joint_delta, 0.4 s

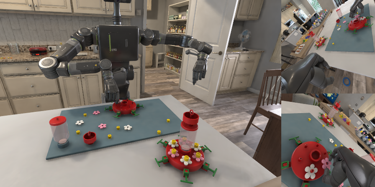R joints 54 41 -84 129 20 -85 79, 368 -92 64, 0 0 -100, 99 13 0, 14, tips 17 26 107, 18 66 108, 6 45 65, -10 41 58, -22 41 52. L joints 36 85 -41 100 108 -55 -40, 412 413 164, 0 -1 -100, -70 71 -1, 16, tips 15 -25 125, 15 -69 125, 6 -43 74, -10 -41 65, -22 -39 60. Torso joints 331. Base. Camera 1160 -194 462, -87 29 -39, 31 95 2

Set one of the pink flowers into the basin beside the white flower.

R499500501496504504498486t500503499i501495498m500500500r500500500l500500500 L500500500499501500499499t500500500i499500500m500500500r500500500l501500499 B500500500
